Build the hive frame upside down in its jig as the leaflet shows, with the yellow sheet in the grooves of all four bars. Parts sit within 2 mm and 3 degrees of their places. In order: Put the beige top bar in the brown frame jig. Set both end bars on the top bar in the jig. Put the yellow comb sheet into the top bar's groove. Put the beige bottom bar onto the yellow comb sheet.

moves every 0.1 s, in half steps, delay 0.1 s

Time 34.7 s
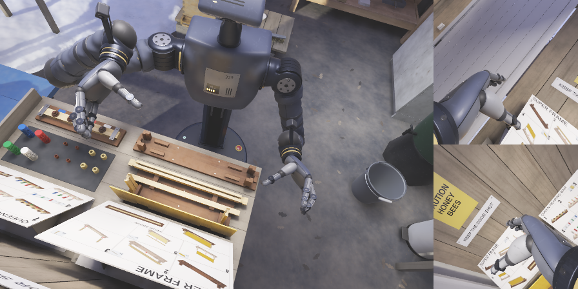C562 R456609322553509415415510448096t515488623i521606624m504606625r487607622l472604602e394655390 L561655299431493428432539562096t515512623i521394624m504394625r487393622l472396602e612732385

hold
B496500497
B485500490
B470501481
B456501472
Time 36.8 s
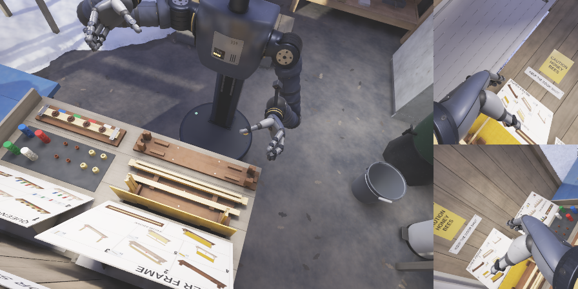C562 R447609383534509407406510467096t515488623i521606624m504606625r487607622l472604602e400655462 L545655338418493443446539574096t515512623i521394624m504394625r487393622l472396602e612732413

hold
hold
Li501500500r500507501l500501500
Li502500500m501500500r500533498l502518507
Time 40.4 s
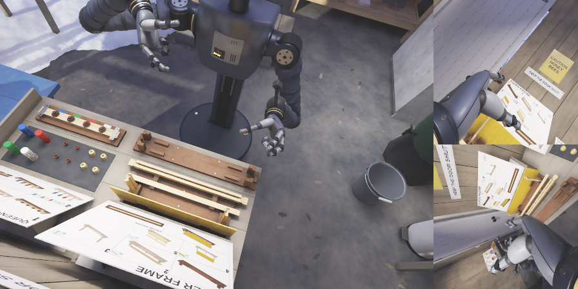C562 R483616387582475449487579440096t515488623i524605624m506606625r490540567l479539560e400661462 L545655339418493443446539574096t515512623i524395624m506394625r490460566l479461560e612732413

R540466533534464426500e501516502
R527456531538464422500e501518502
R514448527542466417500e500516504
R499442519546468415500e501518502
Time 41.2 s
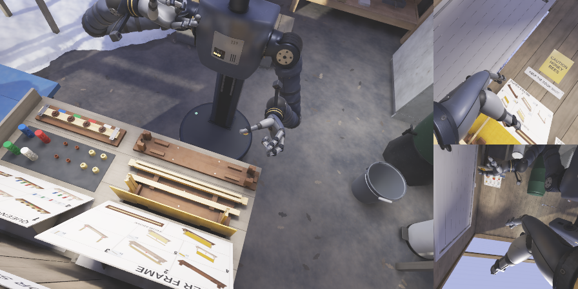C562 R481592394536427441592538509096t515488623i524605624m506606625r490540567l479539560e400667464 L545655339418493443446539574096t515512623i524395624m506394625r490460566l479461560e612732413

R427466459560476408500e502516504
R420482449565476408500
R415500441566478409500
R414520434567480411500
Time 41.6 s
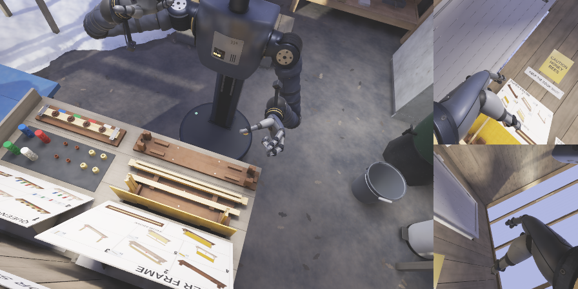C562 R463589382505449414590464526096t515488623i524605624m506606625r490540567l479539560e400671466 L545655339418493444446539574096t515512623i524395624m506394625r490460566l479461560e612732413

R419540432567482413500
R425558433568484415500e501520506
R434572438568484417500
R448586444568486422500
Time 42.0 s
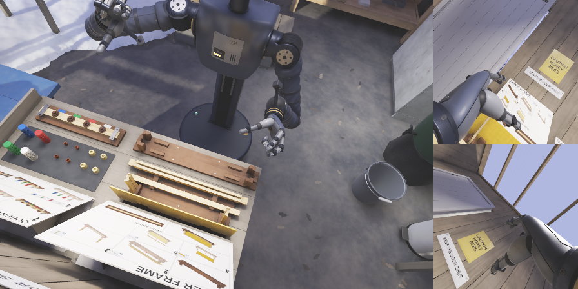C562 R447602367500497400546411502096t515488623i524605624m506606625r490540567l479539560e400674467 L545655339418493443446539574096t515512623i524395624m506394625r490460566l479461560e612732413

R459596451567488425500e501516506
R469602462567488429500e504518503
R481606472565490435500
R493608481563490440500
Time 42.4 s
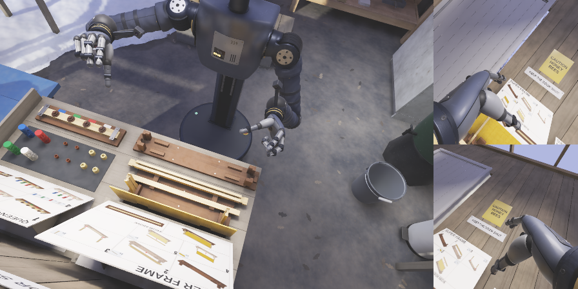C562 R441626359520540411497409458096t515488623i524605624m506606625r490540567l479539560e400677468 L545655339418493443446539574096t515512623i524395624m506394625r490460566l479461560e612732413

R500608491560492446500e500510509
R506602499559492453500e499508507
R512598505555492458500e501508506
R515588512550492462500
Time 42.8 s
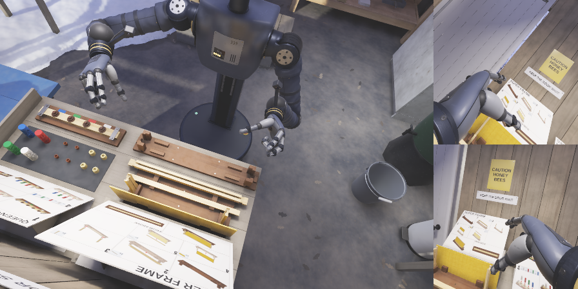C562 R443649359544562435472441424096t515488623i524605624m506606625r490540567l479539560e401679470 L545655339418493443446539574096t515512623i524395624m506394625r490460566l479461560e612732413

R516580519548492466500
R518568522543492471500
R518558522539492475500
R518548522534494478500
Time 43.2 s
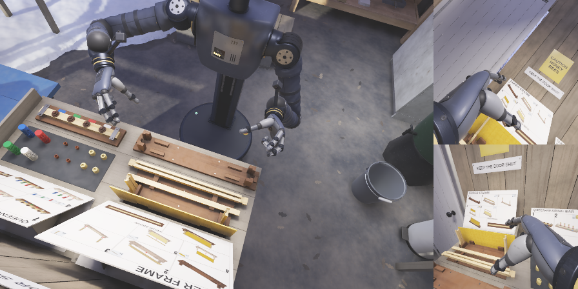C562 R447664364562567459467475409096t515488623i524605624m506606625r490540567l479539560e401680472 L545655339418493443446539574096t515512623i524395624m506394625r490460566l479461560e612732413

R516538521528494481500
R512530519524494485500
R510522515519496488500
R508516511514498493500
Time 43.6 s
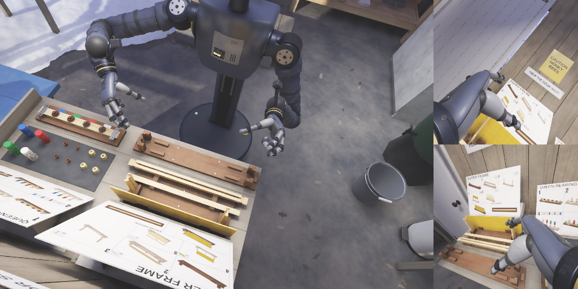C562 R450671369572565474469496405096t515488623i524605624m506606625r490540567l479539560e401681472 L545655339418493443446539574096t515512623i524395624m506394625r490460566l479461560e612732413

R504510507507498496500
hold
hold
R500498500500500500500
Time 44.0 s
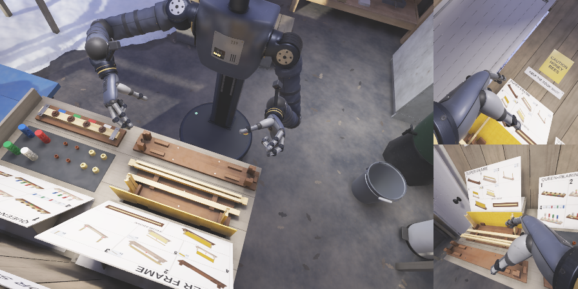C562 R451672370573564476470500405096t515488623i524605624m506606625r490540567l479539560e401681472 L545655339418493443446539574096t515512623i524395624m506394625r490460566l479461560e612732413

hold
R502500499t500502501i500496501m500498500 Lt500498501i500504501m500502500
R504510491501500502500t500510501i500486501m500489500 L492514489506500495500t500490501i500514501m500511500
R508520480502500504500t500511501i500486501m500488500 L481532472513502486500t500489501i500514501m500512500
R514536466504500507500t500514501i500489500m500488500 L467556454521506475500t500486501i500511500m500512500
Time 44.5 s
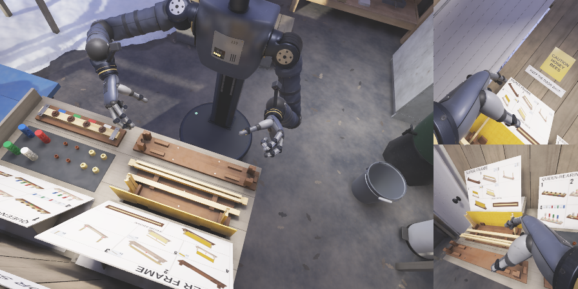C562 R452674368572565477470500405083t515496624i524593626m506597625r490540567l479539560e401682470 L543659336417500444448538576083t515504624i524407626m506403625r490460566l479461560e612731411

R521550453505500509500t500512500i500489500m500488500 L456576442530508466500t500488500i500510500m500512500
R529558447506502511500t500512500i500489500m500488500 L449590441532512458500t500488500i500511500m500512500e531450434
R532562445506502512500t500512500i500489500m500488500 L445596447534518453500t500488500i500511500m500512500
R538562447505500513500t500511500i500490500m500488500 L445596459535524450500t500489500i500510500m500512500
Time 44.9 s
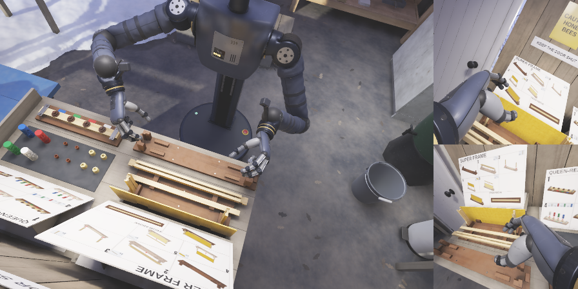C562 R457687358567571480469502405055t515511625i524580626m506582625r490540567l479539560e405686459 L532678325418535455466532588055t515489625i524420626m506418625r490460566l479461560e618722398

R545562447505500513500t500510500i500495500m500495500 L447594471532530449500t500490500i500505500m500505500
R548560450504500516500t500502500i500496500m500495500 L452588486530536450500t500498500i500504500m500505500
R552558453504500516500t500503500m500497500 L458580497530540453500t500497500
R554554456504500516500t500505499i500495499m500496499r500500499 L465566507525542458500t500495499i499505499m500504499r500500499
